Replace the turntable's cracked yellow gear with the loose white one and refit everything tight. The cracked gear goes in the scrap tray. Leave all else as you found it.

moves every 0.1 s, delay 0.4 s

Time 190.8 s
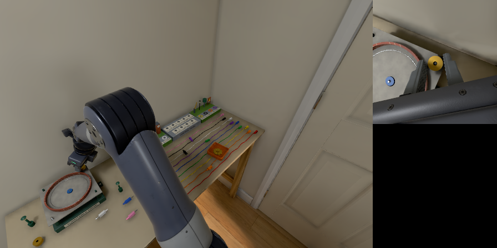C538 R391641360454589503506500600031e471542309

R501500499500506500500
R500500500500524500500
R500500501500539500500
R500500501500540500500
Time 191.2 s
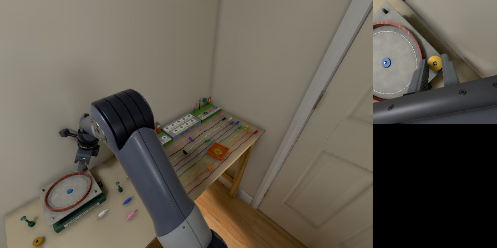C538 R391641360455588489476500597024e470546315

R500500501500537501500
R500500501499533501500
R500500501499533501500
R500500501499534501500
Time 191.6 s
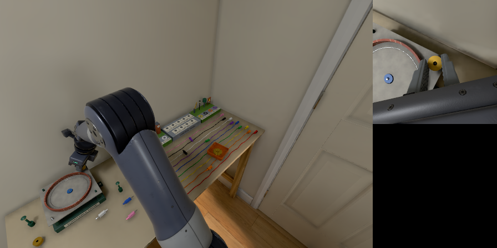C538 R391641360454588508517499599024e471543310

R500500501499534501500
R500500501499535501500
R501500502499539501500
R501500502499544501500
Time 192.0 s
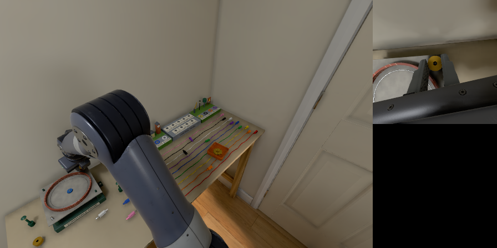C538 R391641361464588531564499577024e470541304

R501500502499549501500
R501500501500551501500
R501500501501535501500
R501500501501514501500
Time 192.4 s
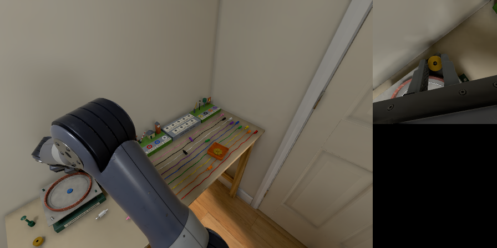C538 R392641361487588545595499530024e464543301

hold
hold
R501500501500500501510
R501500501500500501508
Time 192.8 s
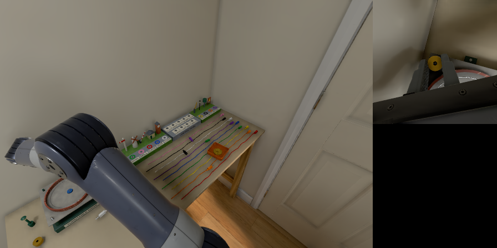C538 R392641361515588545596499471024e453552302

hold
hold
R501498500500491500500
R500497500500469500500
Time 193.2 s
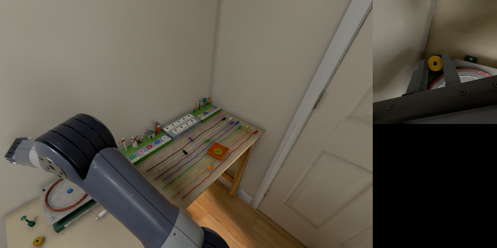C538 R392641361515588545595500470031e452552302

R499496501500453501500
R500496500500451501500
R500497499501454500500
R500498499501458500500
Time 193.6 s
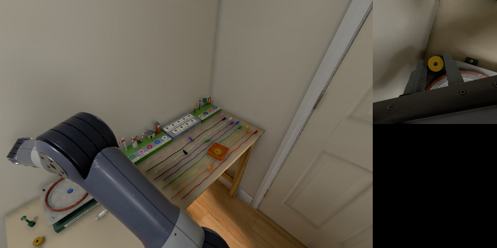C538 R392641361509588546598499482032e454551302

R500498499500464500500
R500499499500466500500
R500499499501466500500
R501500499501466500500
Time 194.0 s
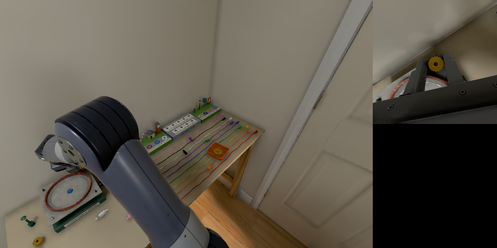C538 R391640361476588541586500551032e465542301

R501501499500466500500
R501502499500464500500
R501502498501459500500
R501501497501457500482
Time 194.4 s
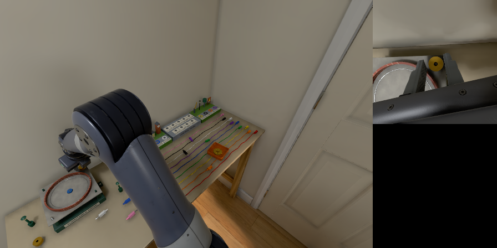C538 R391640360459588524549500587032e471541304

R501500498500471500500
hold
R501500499500498500500
R501500499500502500500
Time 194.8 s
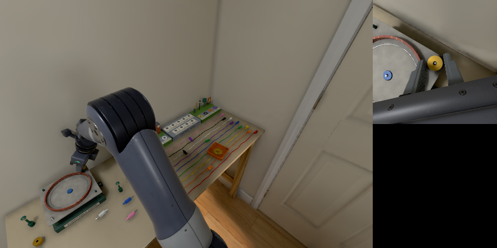C538 R391641360453588497494500600032e471543311

R500500499500518500500
R500500500500536500500
R500500501500541500500
R500500501499538500500
